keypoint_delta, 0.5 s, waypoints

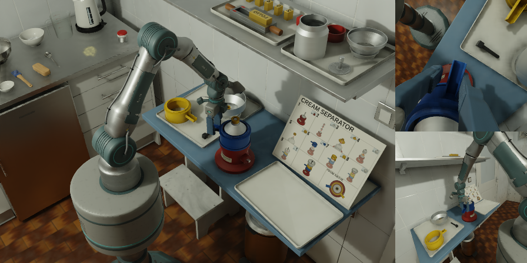R 30 1298 1480, 0 100 0, 52 0 85, 39. Base. Camera 1449, -3 67 74, 100 4 0

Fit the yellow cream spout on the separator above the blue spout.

R501485502499499496503499504 B500500500
